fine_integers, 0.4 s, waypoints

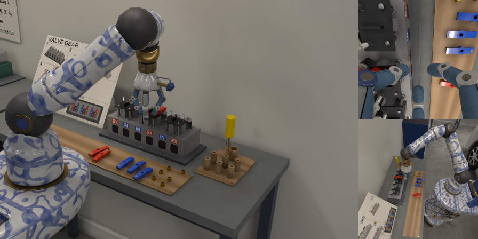R 492 -45 147, 2 0 -100, -85 52 -1, 32, tips 0 -24 146, 21 12 147, -22 12 146. Base. Camera -567 -798 737, 78 46 -43, 52 -85 4
49245,-4508,14673,-15281,27262,-86,3245,0,-2401,14643,2085,1172,14679,-2153,1221,14641,0,0,0

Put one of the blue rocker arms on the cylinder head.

38918,-4564,4644,-15473,27332,48,3300,0,-2318,14645,2107,1169,14675,-2165,1222,14637,23,4,-1
